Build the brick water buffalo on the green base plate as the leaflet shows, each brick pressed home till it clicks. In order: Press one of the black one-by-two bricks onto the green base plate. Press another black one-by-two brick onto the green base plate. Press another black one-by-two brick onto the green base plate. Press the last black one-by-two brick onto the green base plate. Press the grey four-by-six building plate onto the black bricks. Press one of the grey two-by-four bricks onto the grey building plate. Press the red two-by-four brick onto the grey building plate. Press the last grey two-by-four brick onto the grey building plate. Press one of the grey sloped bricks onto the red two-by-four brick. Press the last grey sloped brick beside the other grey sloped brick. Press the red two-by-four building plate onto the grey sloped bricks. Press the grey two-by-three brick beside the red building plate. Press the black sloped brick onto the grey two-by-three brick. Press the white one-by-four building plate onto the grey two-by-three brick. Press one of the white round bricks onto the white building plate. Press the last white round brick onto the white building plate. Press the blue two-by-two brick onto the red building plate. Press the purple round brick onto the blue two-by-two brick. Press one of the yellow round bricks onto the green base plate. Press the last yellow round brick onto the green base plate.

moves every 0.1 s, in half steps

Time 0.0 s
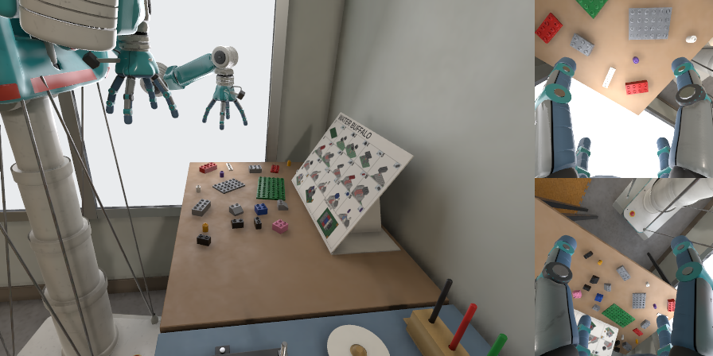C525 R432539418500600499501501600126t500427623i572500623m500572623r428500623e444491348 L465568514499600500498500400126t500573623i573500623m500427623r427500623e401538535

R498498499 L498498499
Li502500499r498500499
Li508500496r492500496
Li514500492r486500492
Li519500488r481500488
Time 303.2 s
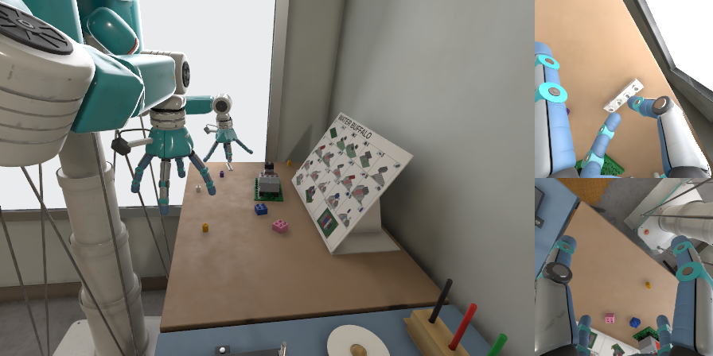C525 R459567379500600500494500600126t500427623i572500623m500572623r428500623e452508308 L467608527510599503468500595016t500515623i592500612m500485623r407500611e390554520

L504530500
L502520501
L500510500
L498504499
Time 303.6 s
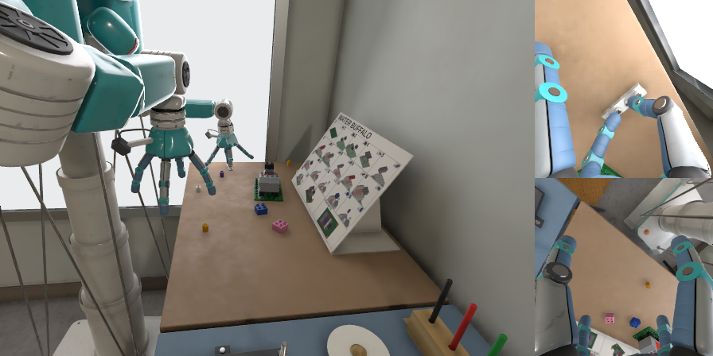C525 R459567379500600500494500600126t500427623i572500623m500572623r428500623e452508308 L468613527509600503469501595016t500515623i592500612m500486623r407500611e391554520

Lm500499500
hold
L500502500502500501500m500498501
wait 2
L497502501
L497504501m500498502
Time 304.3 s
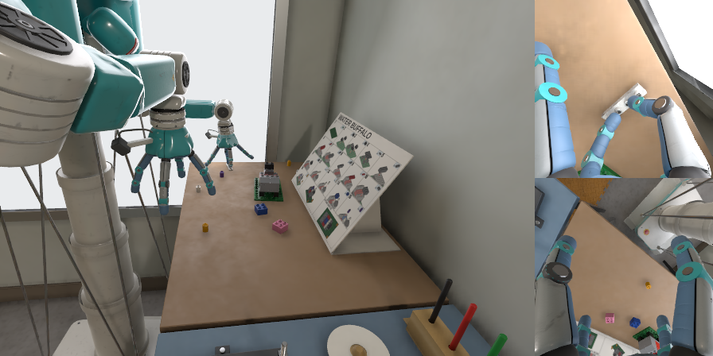C525 R459567379500600500494500600126t500427623i572500623m500572623r428500623e452508308 L468613526509600503469500595016t500515623i592500612m500486622r407500611e391554520

L496504503500502500500m500497502
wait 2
Lm500502501
Lm500504501
hold
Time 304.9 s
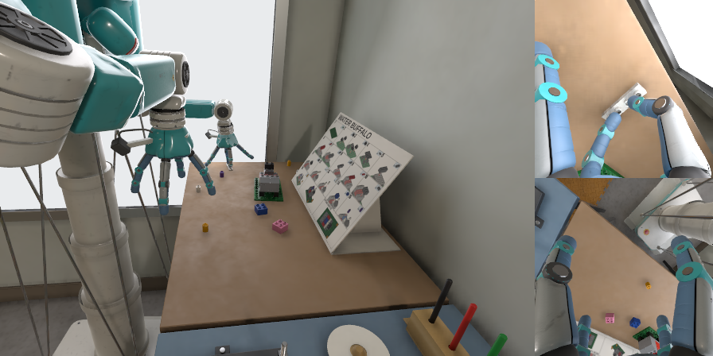C525 R459567379500600500494500600126t500427623i572500623m500572623r428500623e452508308 L468613526510599503470500595016t500515623i592500612m500486623r407500611e391554520

Lm500505500
L496506503m500506500
hold
Lm500506500
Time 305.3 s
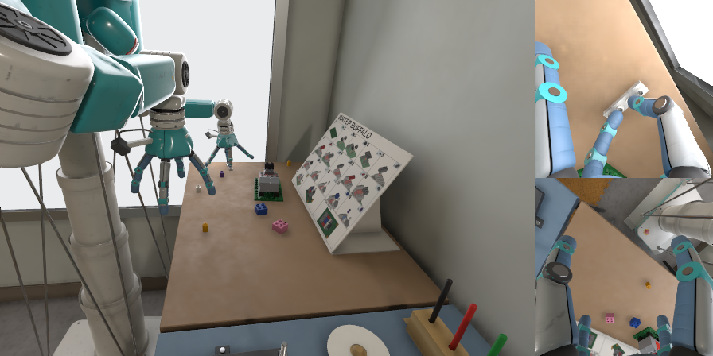C525 R459567379500600500494500600126t500427623i572500623m500572623r428500623e452508308 L468613526510599503470501595012t500515623i592500612m500490624r407500611e391554520

Lm500507500
Lm500507499
Lt500495498m500506496
Lt500490495i502500498m500513491r499500499
Lt500485492i499500501m500519486r502500502
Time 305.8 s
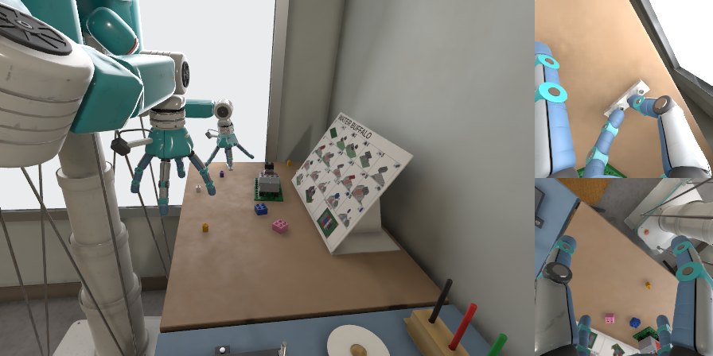C525 R459567379500600500494500600126t500427623i572500623m500572623r428500623e452508308 L468613526510599503470500595012t500516623i592500612m500491624r407500611e391554520

Lt500485492i497500503m500522486r505500504
L494502503i496500503m500522486r505500504
L494498503i496500503r505500504
L494490503i496500503r504500503
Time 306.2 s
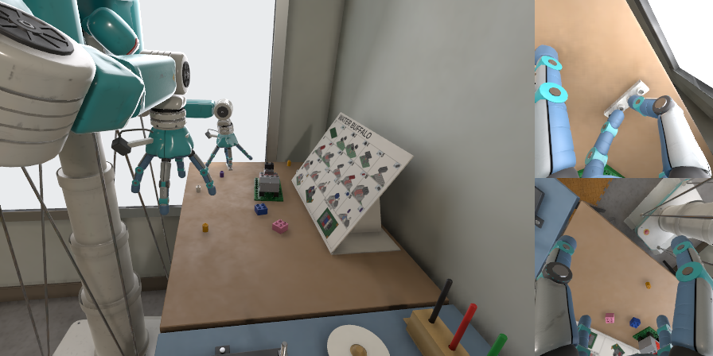C525 R459567379500600500494500600126t500427623i572500623m500572623r428500623e452508308 L468613527509600503470500595012t500516623i588500616m500491624r412500616e391554520

L495482502
L498484499
L498492499
hold
hold
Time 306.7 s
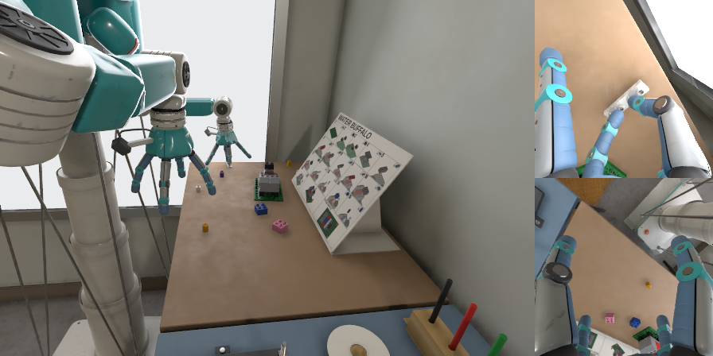C525 R459567379500600500494500600126t500427623i572500623m500572623r428500623e452508308 L467610526509600503469500595012t500516623i585500618m500491624r414500617e390554520

hold
hold
hold
L500500500
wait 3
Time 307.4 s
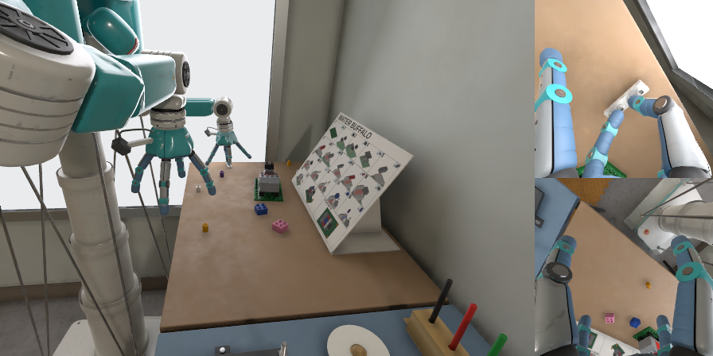C525 R459567379500600500494500600126t500427623i572500623m500572623r428500623e452508308 L467611527509600503469500595012t500516623i585500618m500491624r414500617e390554520

L504476500500494500500
L513456498500488500500
L531444494498480499500e535502487
L550440489498470499500e557502477
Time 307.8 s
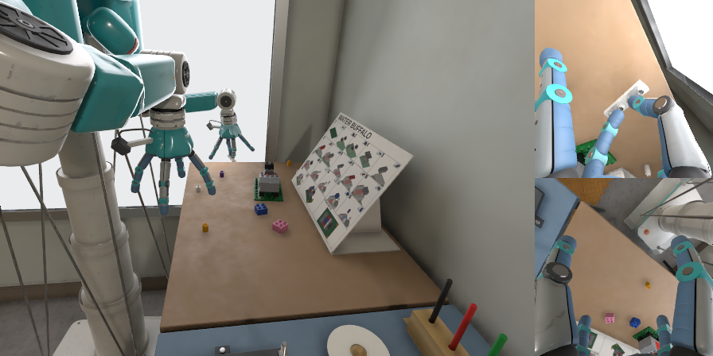C525 R459567379500600500494500600126t500427623i572500623m500572623r428500623e452508308 L471603526509600504461500592012t500516623i585500618m500491624r414500617e394554519

L559436473500458500500
L561436461500450500500
L557438452500446500500
L552444449500444500500
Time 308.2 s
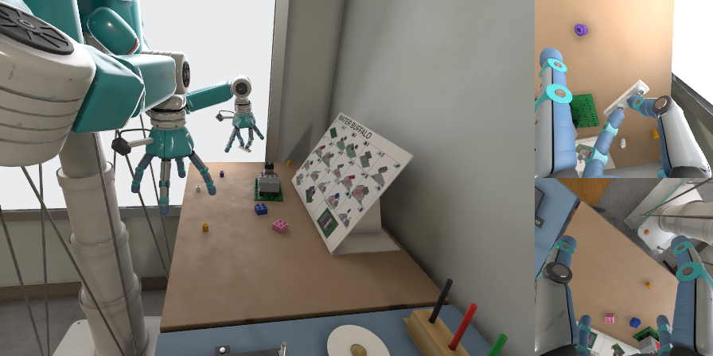C525 R459567379500600500494500600126t500427623i572500623m500572623r428500623e452508308 L484590518508599507431500573012t500516623i585500618m500491624r414500617e410553511

L551452446498444499500
L551458441498444499500
L553470433500446500500
L554482427500446500500
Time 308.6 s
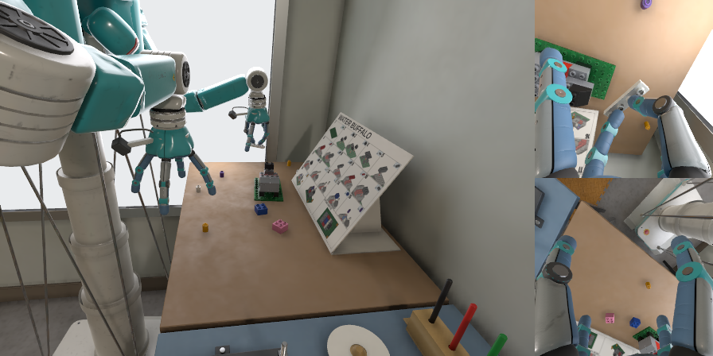C525 R459567379500600500494500600126t500427623i572500623m500572623r428500623e452508308 L497581503504599509406501533012t500516623i585500618m500491624r414500617e424549498

L550494427500450500500
L546504430500456500500
L539512439501466498500
L530516450499476497500
